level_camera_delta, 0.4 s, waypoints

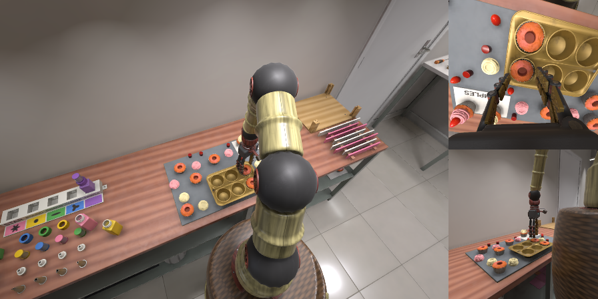R 116 950 595, 0 100 0, -79 0 -61, 62. Camera 1045, 0 80 59, 100 0 0

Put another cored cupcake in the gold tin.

R362502560500500500514
